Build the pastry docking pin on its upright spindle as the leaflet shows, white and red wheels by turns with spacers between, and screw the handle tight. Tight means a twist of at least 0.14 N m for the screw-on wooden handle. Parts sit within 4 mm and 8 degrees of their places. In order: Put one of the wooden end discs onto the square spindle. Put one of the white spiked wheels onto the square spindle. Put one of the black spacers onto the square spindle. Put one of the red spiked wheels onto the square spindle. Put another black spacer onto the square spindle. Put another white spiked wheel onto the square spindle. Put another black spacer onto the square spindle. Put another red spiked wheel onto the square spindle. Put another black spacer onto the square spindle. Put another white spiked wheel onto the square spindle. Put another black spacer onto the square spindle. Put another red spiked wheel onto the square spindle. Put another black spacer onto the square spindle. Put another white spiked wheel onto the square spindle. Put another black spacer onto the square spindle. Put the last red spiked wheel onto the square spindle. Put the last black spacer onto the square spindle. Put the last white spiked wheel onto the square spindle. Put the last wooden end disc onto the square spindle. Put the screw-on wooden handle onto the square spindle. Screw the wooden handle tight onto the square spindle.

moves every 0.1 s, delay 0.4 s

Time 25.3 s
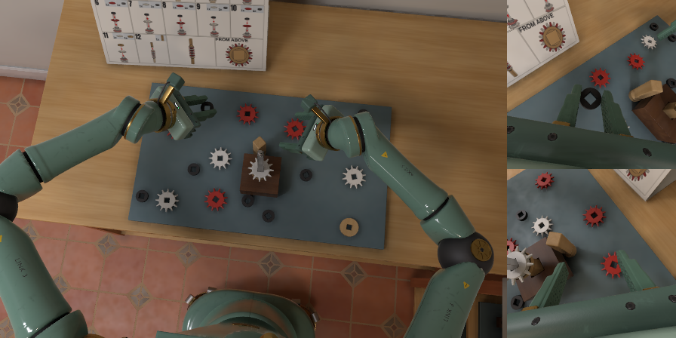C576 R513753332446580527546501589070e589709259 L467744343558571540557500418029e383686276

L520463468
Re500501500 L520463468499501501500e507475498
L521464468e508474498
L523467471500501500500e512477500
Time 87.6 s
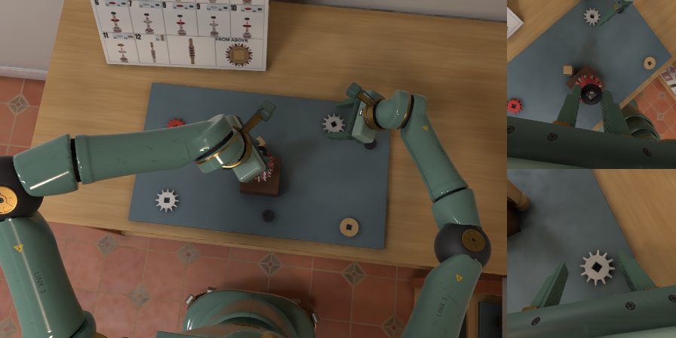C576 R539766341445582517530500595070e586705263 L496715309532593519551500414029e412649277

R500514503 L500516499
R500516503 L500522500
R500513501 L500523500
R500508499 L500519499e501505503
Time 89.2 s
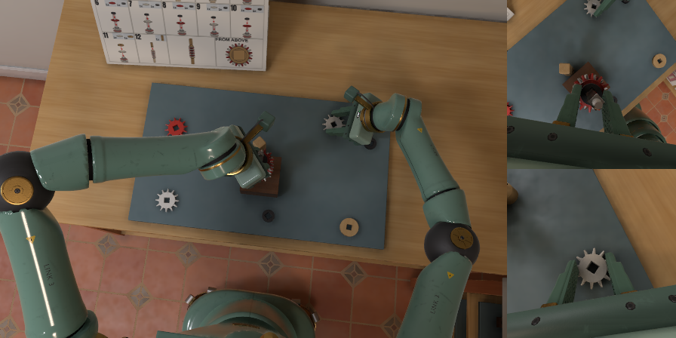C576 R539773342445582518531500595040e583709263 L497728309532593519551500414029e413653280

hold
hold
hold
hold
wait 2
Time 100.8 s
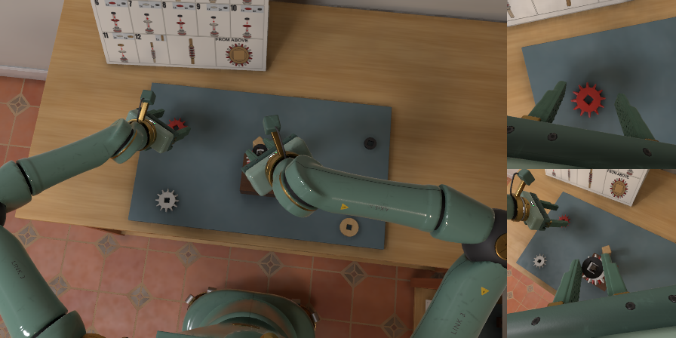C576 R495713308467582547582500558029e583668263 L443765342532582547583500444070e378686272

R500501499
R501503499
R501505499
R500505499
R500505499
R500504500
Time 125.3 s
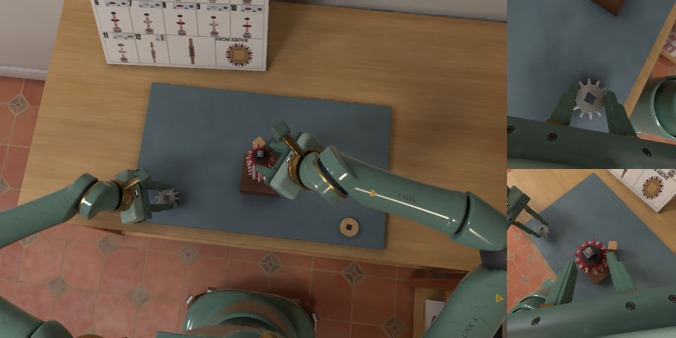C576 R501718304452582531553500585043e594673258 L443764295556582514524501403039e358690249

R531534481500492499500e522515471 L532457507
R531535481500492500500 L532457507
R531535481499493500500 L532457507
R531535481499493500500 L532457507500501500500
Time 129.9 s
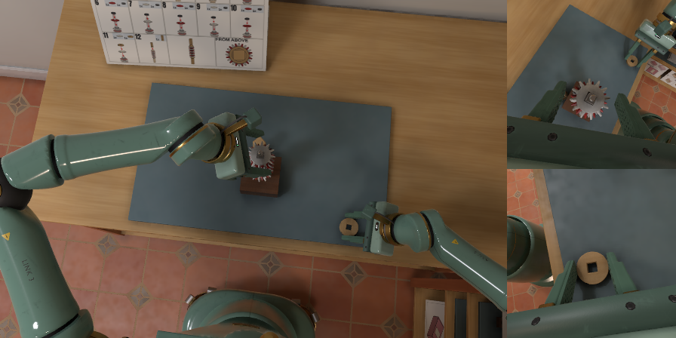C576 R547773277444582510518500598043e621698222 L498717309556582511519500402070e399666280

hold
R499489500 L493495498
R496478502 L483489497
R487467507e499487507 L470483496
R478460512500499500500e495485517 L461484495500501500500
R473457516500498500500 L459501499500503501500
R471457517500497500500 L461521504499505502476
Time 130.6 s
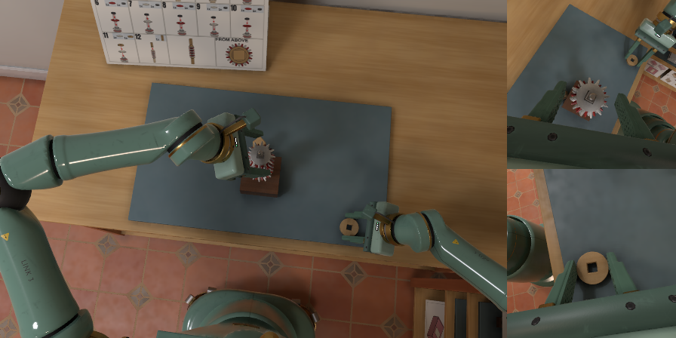C576 R547772277443582510518500598043e621698221 L497716309556582511519500402070e397665280

R470458518 L465535507499507503500
R470458517500498501500 L468539508500507503500
R470457517500498501500 L470539508500506503500
R470457517501498501500 L472537508500506503500
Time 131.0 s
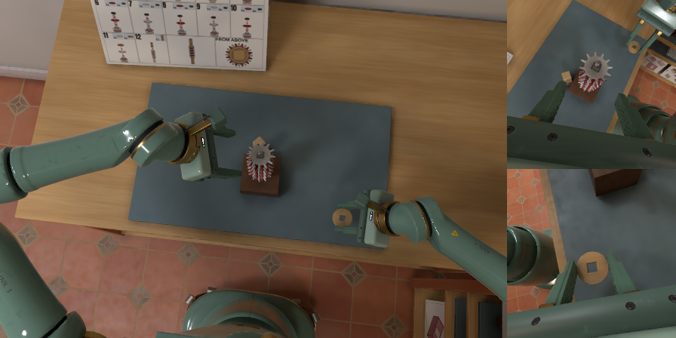C576 R539756282444582509517500599043e619692227 L482712307556582510517501402070e385665273

R470458517501498500500e480479527 L478530506500505502500
R470458517500498500500e477477526 L485521504500503501500e495507498
R470458517500498500500e475477525 L492510502500501501500e499500499
R470459516501498501500
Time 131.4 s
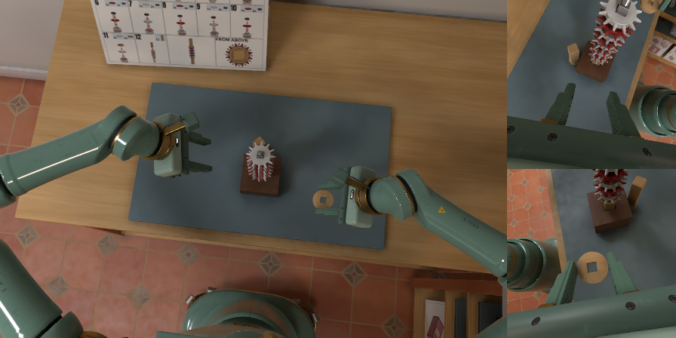C576 R526738289443582507513500599043e613686239 L468728310554584504507500400046e377675270

R470463517501498501500
R469470518500498500500
R470483517500498500500
R472495516
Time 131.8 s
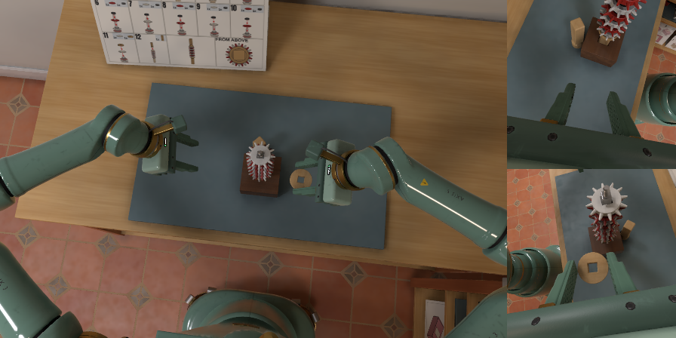C576 R513720296443582505510500600043e602676251 L460738313552585501502500400046e375678269

R482506511
R492512505
R498512501
R500510499
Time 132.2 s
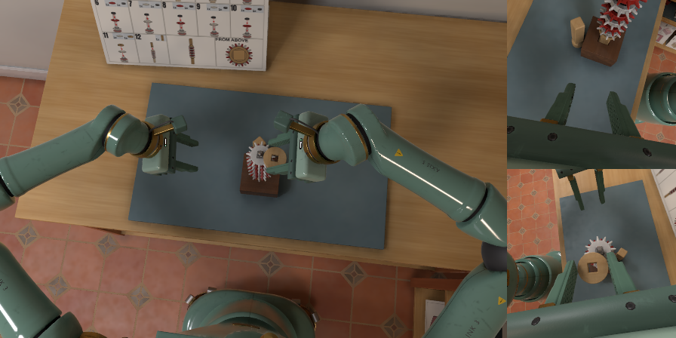C576 R500707304443582503506501600043e589670260 L460738313552586501502500400046e375678269

R500506499500499500500
hold
R500500500500500500500
hold
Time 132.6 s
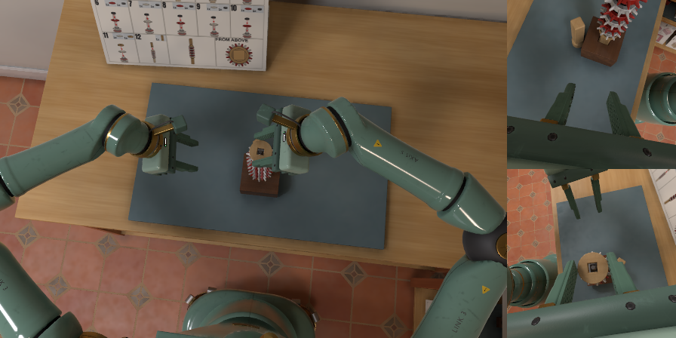C576 R494711307443582504506500600043e585672263 L461738313552586501502500400046e375678269

hold
R500501499
R500503500
R500505500
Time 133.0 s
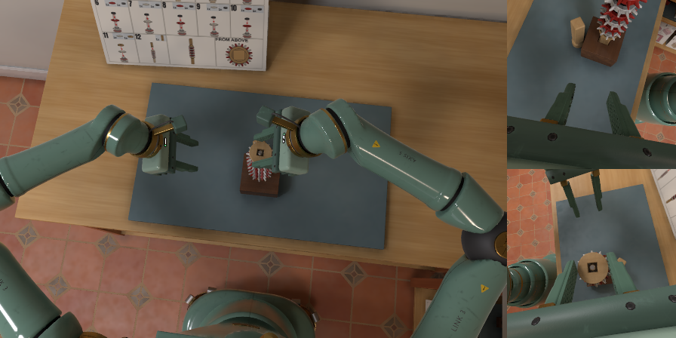C576 R494713307443582503506500600043e585673263 L461738313552586501502500400046e375678269

R500505500
R500505500
R500504499
R500503499
hold
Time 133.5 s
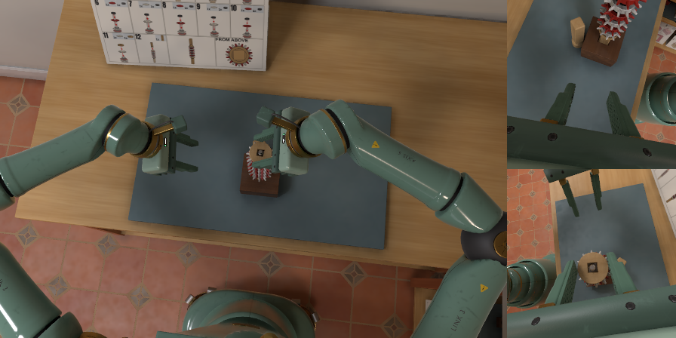C576 R494714307443582503506500600043e585673264 L460738313552586501502500400046e375678269

hold
hold
hold
hold
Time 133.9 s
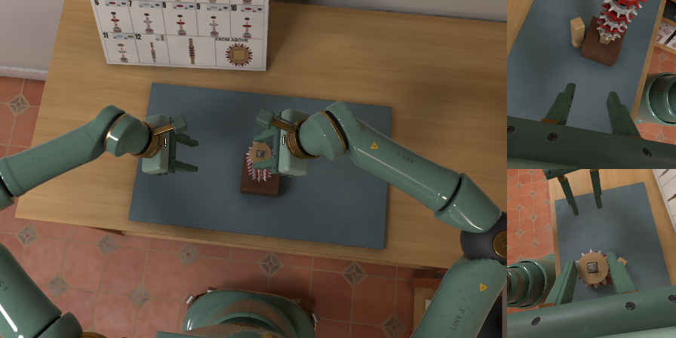C576 R494716307442582503506500600043e585674264 L461738312552586501502500400046e375678269

R500502500500500500516
hold
hold
R500500499
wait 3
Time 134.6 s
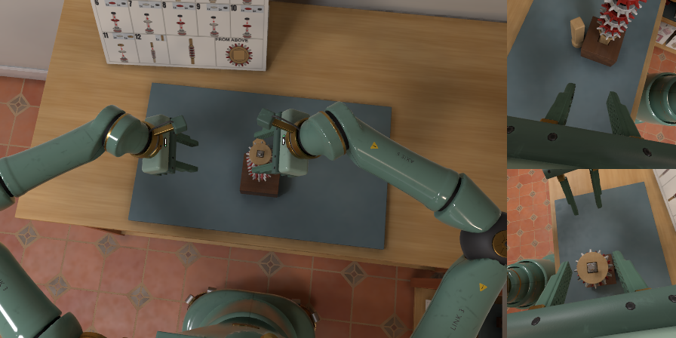C576 R494716307442582503506500600059e585675264 L461738313552586501502500400046e375678269

R508495499 L501502505500503501500
R517491498 L502505510500507501500
R529491496500503500500 L507508515500511502500
R539495493500506500500 L512510517500514503500
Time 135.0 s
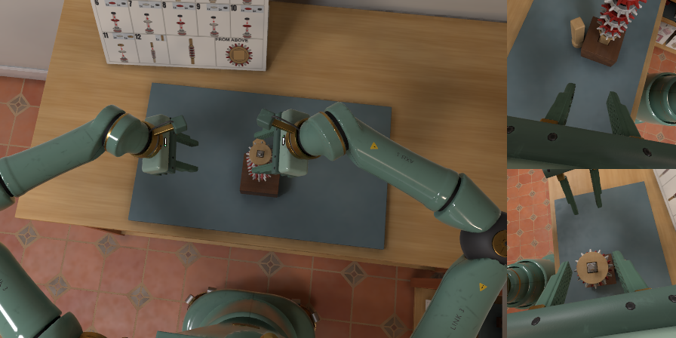C576 R494717307442582503506500600059e585675264 L461738313552586501502500400046e375678269

R543506490500509500500 L519509515501516503500
R541518489500512500500e532505471 L524507511501517503500
R539525488500514500500e531509469 L528505507501517503500
R539527488500515500500 L531504504502516502500
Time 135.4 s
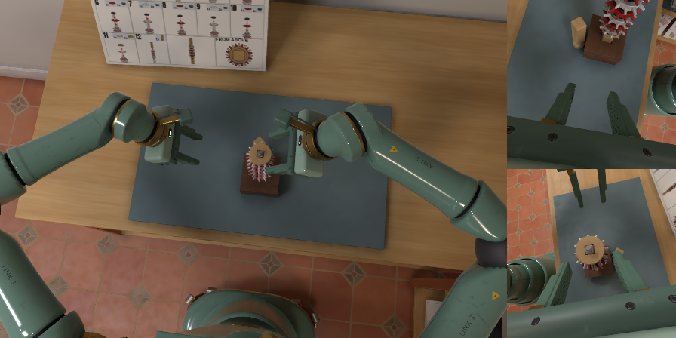C576 R503714306443582505509500600059e590674260 L462741318549587495490500401046e380679273

R540528488499515500500 L532504503502516502500
R539527488499514500500 L533503503502517503500
R538526488500514499500 L532504503502517503500
R536525488500513499500 L532504503502516502500
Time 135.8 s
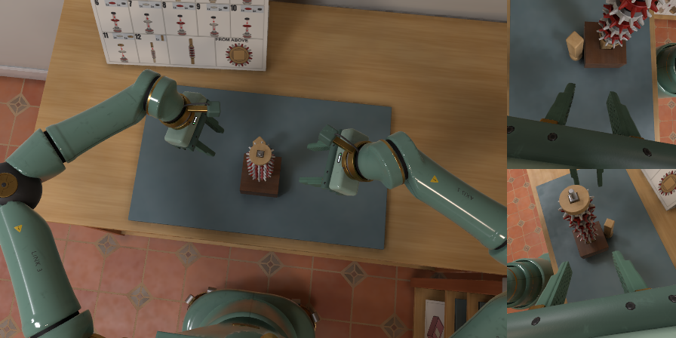C576 R521722302444582516527500596059e605677248 L473744322543589484465499406046e395680282

R528520490500510500500 L529506503503516502500
R519514494500507500500 L525508503503515502500
R510506497 L515510502502512502500
L506510500502508501500
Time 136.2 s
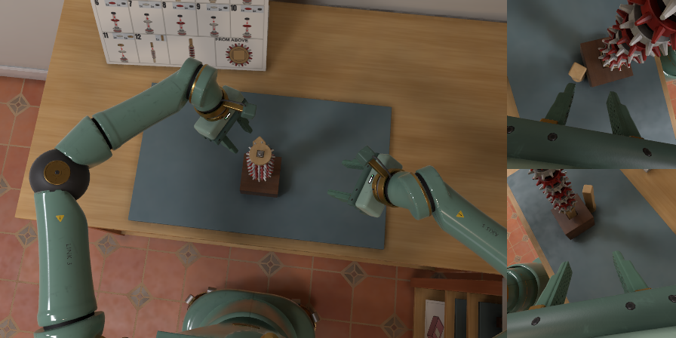C576 R538733297449582528548500588059e616683233 L487746324534591476443499418046e414681288

L501507499501504500500
R499499500500501500500
hold
L500499500
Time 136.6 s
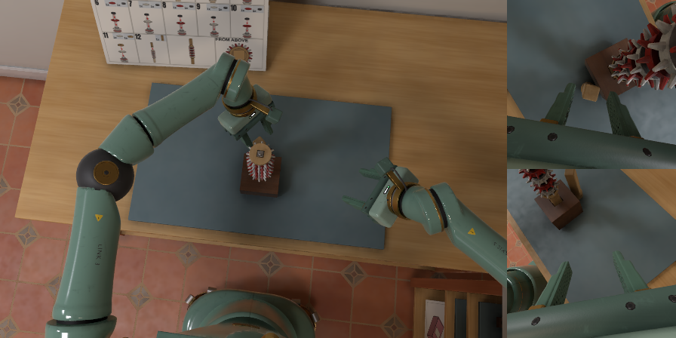C576 R545739295452582532555500584059e620686225 L496749325526592472427499431046e432684289

L500500500
L500507499
L500514497500501500500
L500517498
L500516499
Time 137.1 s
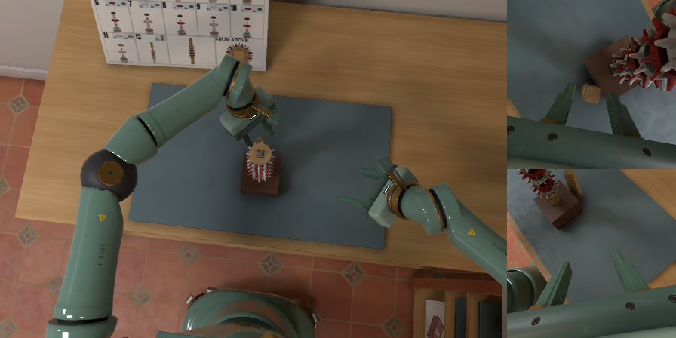C576 R545738296452582532556500583059e620686225 L496751325525593472426500433046e433685289

L500509500
hold
hold
L500500499500500500460
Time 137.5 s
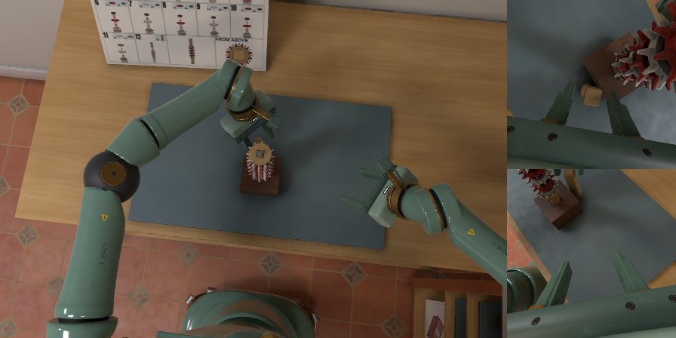C576 R545738296452582532555500583059e620686225 L496756325525593472425500433046e434688289

L500500499500500500460
L500499499500500500471
hold
hold
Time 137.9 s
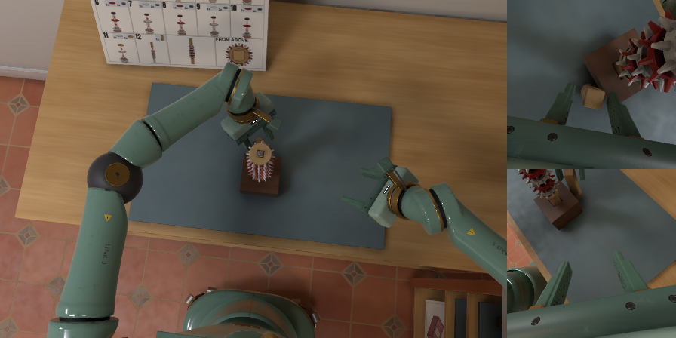C576 R545738296452582532555500583059e620686225 L496758325525593472425500433046e434690289

hold
L500490500500496500500
L500479501500492500500
L500465502501488500500
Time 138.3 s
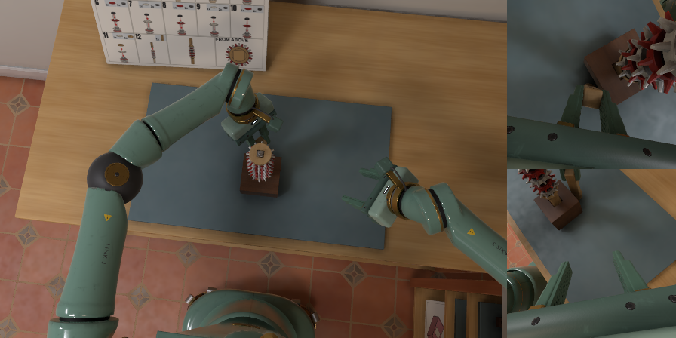C576 R545738296452582532555500583059e620686225 L496758325525593472425500433023e434690289

L501454502500485500500
L501448502500483500500
L501447503500483500500
L501447503500483500500e491468494
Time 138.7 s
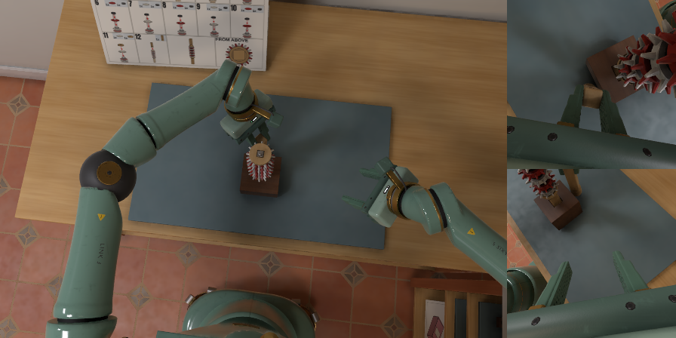C576 R545738296452582532555500583059e620686225 L496752325527593474431500428023e432687289

L501448503499482500500e494469493
L501448503499482500500
L500448503500482500500
L500447503500482500500
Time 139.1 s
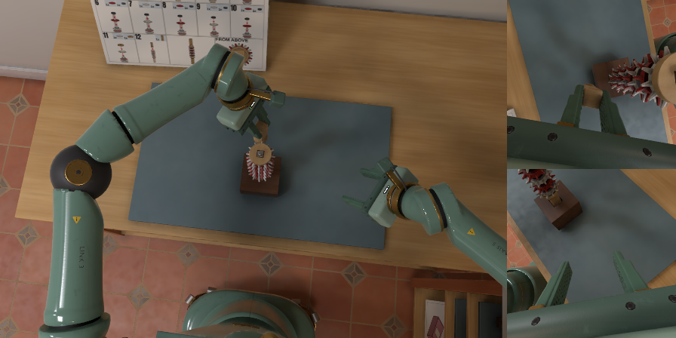C576 R545738296452582532555500583059e620686225 L497730327533593482451501413023e426675288

L501449502500483500500
R500500499 L501455497500483501500
L499465490500483501500
L497483476500483500500
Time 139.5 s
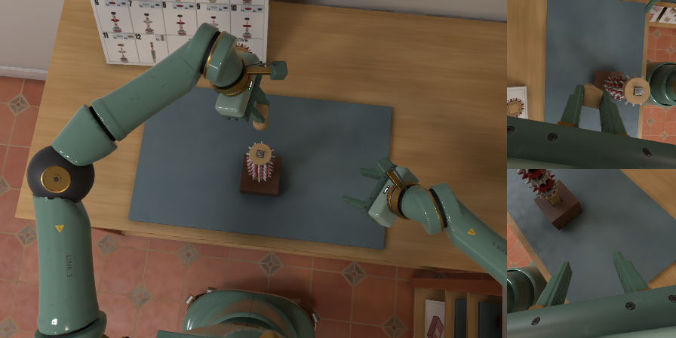C576 R545738296452582532555500583059e620686225 L497708328537593491477500403023e423662285

R499499499 L496499464500484500500
L497504462500485500500
L499503466500488500500
L500506477499493500500e490493494
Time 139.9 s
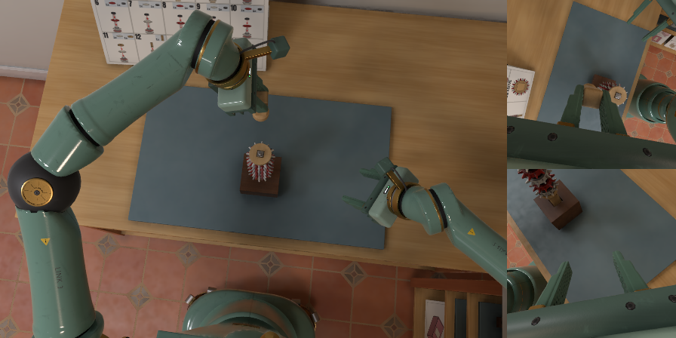C576 R545739295452582532555500583059e620686225 L497690326537593501503500400023e423651280

L500510487499497500500
L499507495
hold
hold
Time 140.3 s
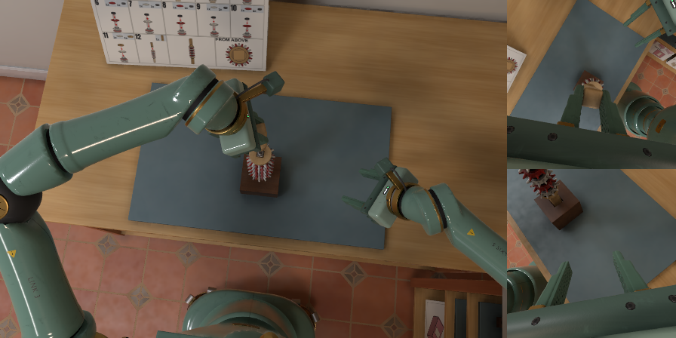C576 R545738295452582532555500583059e620686225 L497692311537593509523501403023e412647275

hold
L500500499500499500500
L500502499
L500503500
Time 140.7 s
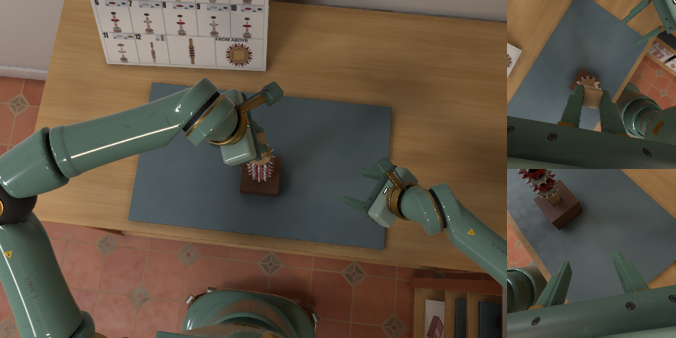C576 R545739295452582532555500583059e620686225 L497694309536593509524500403023e410646275

L500504500
L500505500
L500505499
L500505499
L500505499
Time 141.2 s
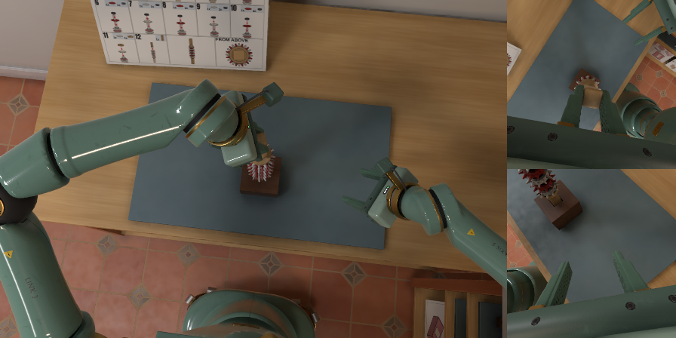C576 R545739295452582532555500583059e620686225 L497695309536593509525500403023e410646275

L500499499
hold
hold
hold
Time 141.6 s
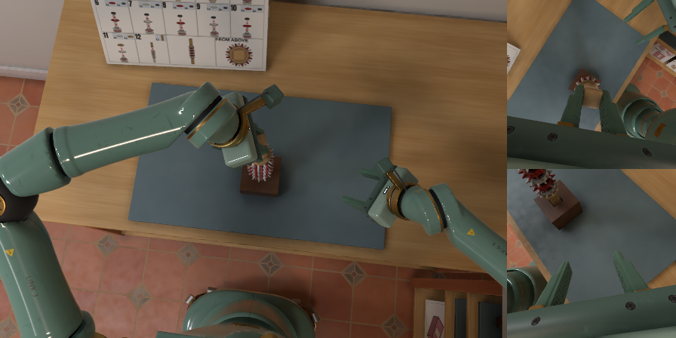C576 R545739295452582532555500583059e620686225 L497697309537593510525500403023e410647276

L499499499
hold
L499499499500500500525
hold
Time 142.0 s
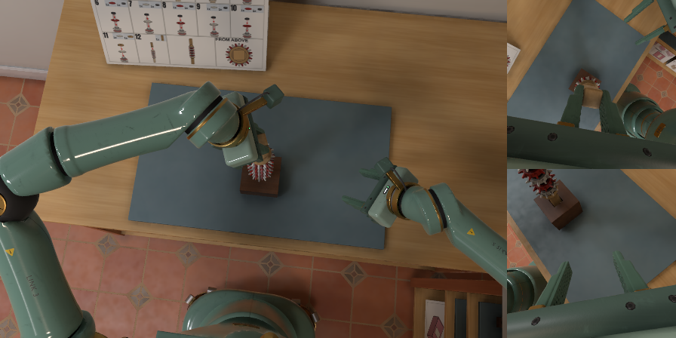C576 R545739295452582532555500583059e620686225 L497697309536593510525500403023e410647276

L500500499499499501500
L500504500498489503500
L500507501498478506500
L500505501497468508500
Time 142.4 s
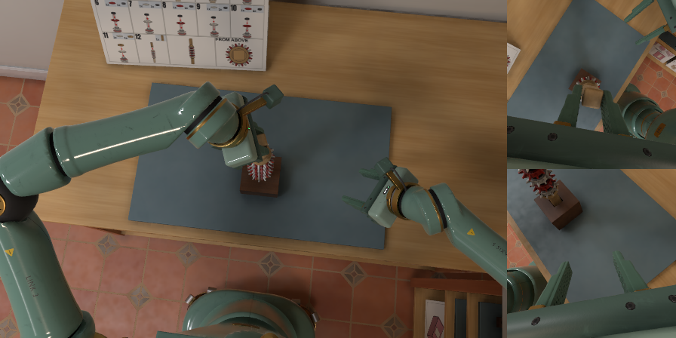C576 R545739295452582532555500583059e620686225 L497697309537593510525500403043e410647275

L499501500496462509500
L498499499494459508500
L498499500493459507500
L498499500492459506500
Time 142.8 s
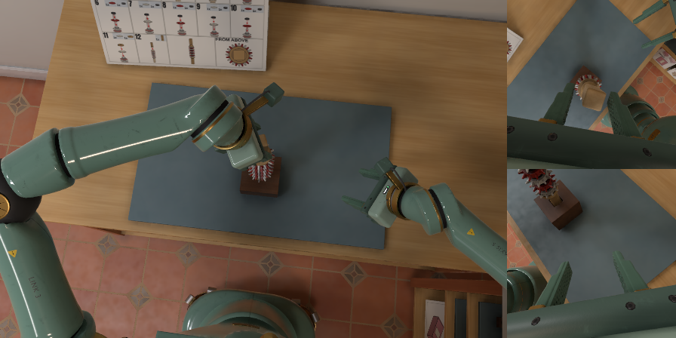C576 R545739295452582532555500583059e620686225 L497699309531594513541499409048e413645275

L499499499491459505500
L499499498491459503500
L499499498491461502500
L499499498492469501500
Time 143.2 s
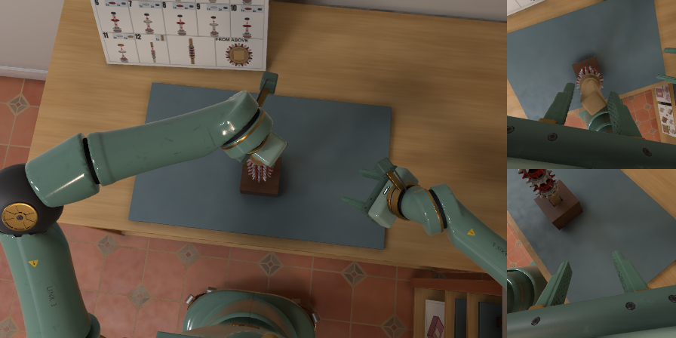C576 R545738295452582532555500583059e620686225 L496699309511598516585499447048e424639272

L500500499495479500500
L500500499498489500500e503499499
hold
hold
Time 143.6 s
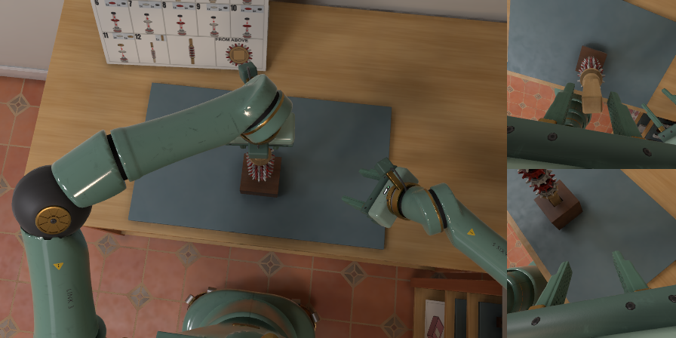C576 R545739295452582532555500583059e620686225 L496699309500600505600500505048e433639272

hold
hold
hold
hold
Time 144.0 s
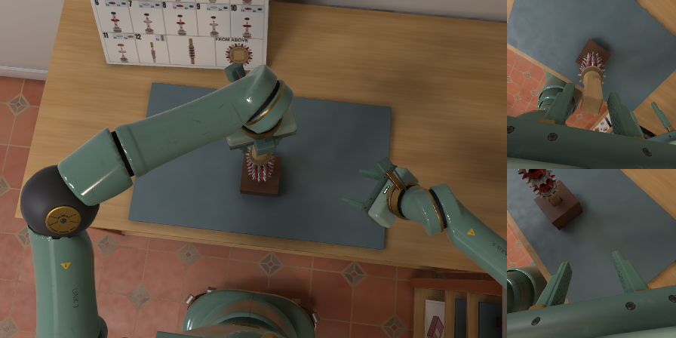C576 R545738295452582532555500583059e620686225 L496699309499600500597501526048e434639272

L499500499
hold
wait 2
L500499500500500500473
hold
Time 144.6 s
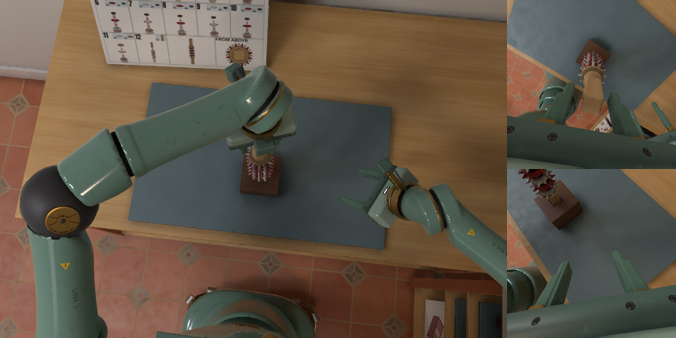C576 R545739295452582532555500583059e620686225 L496699309499600500597501525048e434639272

hold
hold
L499500499499510500500
L499500499499530499500
L499500499500546499500
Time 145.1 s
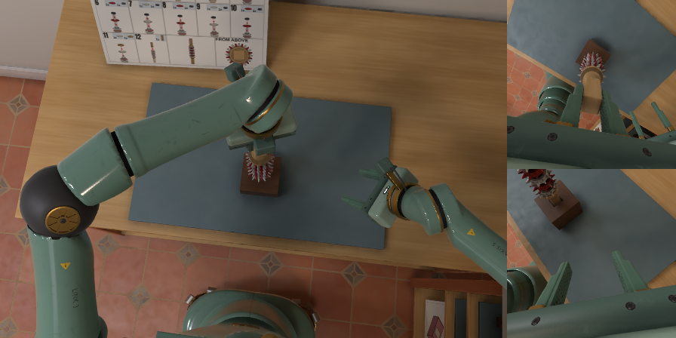C576 R545739295452582532555500583059e620686225 L496699309499600500597501525024e434639272

L500500499500551500500
L500500499500552500500
L500500499500552500500
L499500499499552499500
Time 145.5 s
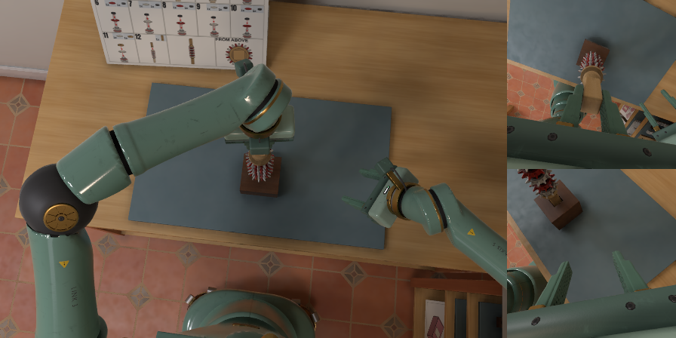C576 R545739295452582532555500583059e620686225 L496699309500600500600500496024e434640272

L499500500499552499500
L500500500500552499500
L500500500500552499500
L500500499499552500500e500500499
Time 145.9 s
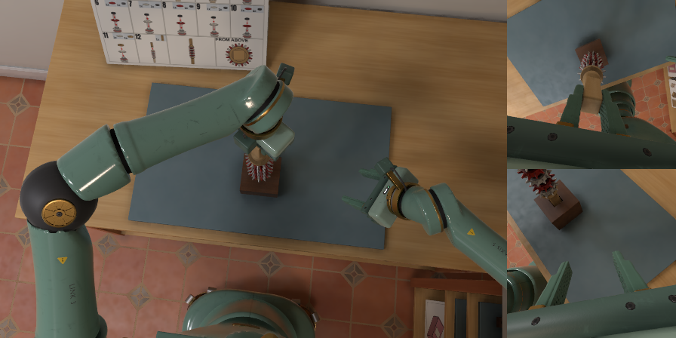C576 R545739295452582532555500583059e620686225 L496699309499600500569500427024e433641274

L500500499499552500500
L500500499499552499500
L499500499499552499500
L499500499499552499500
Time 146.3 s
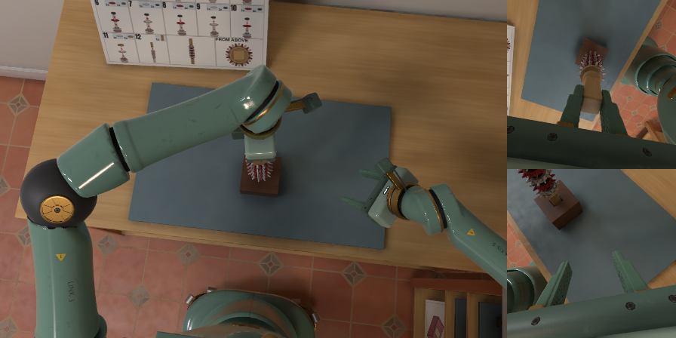C576 R545739295452582532555500583059e620686225 L496699309500600500498500400024e432643275

L500500499499552499500
L500500499499552500500
L499500500500552500500
L499500499500547500500
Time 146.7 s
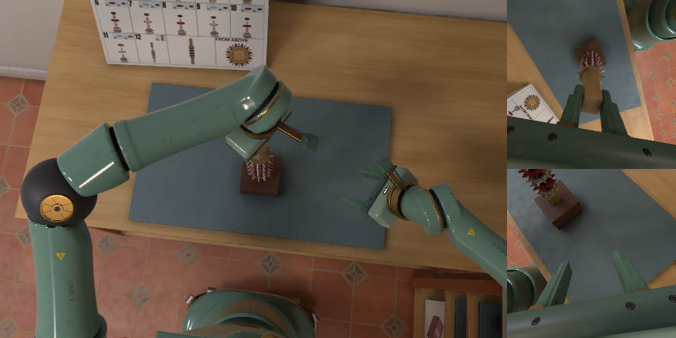C576 R545738295452582532555500583059e620686225 L496699309500600500428500430024e432643275

L500500499499536500500
L500500500499522500500
L500500500500510500500
hold
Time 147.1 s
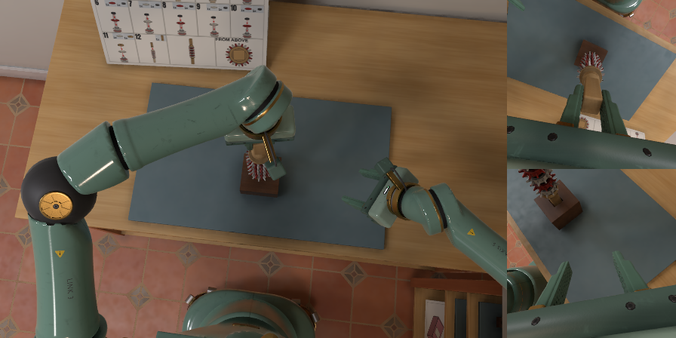C576 R545739295452582532555500583059e620686225 L496699309500600500400500500024e431645276

hold
hold
L499500500500500500518
hold
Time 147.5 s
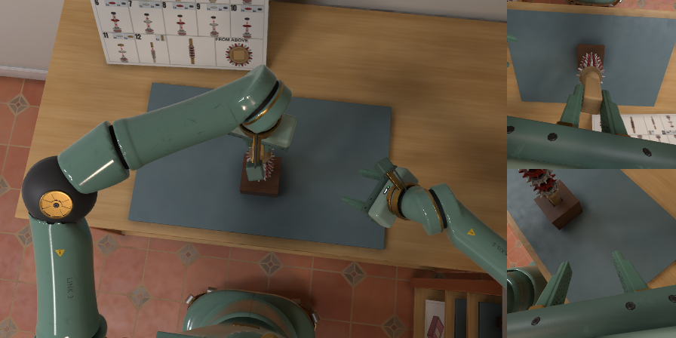C576 R545738295452582532555500583059e620686225 L496699309500600500404500528024e431645276

hold
L500499499
L500499499500489501500
L500499499500468501500
L500500499500451500500
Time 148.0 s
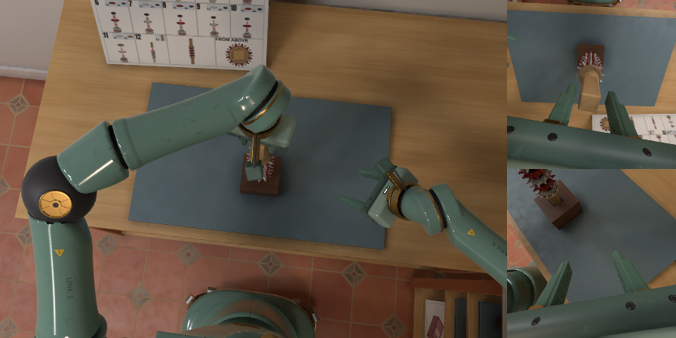C576 R545739295452582532555500583059e620686225 L496700309500600500404500528042e431645276

L500500499501445500500e502495497
L500499500501445501500
L500499499500445501500
L500499499500445500500
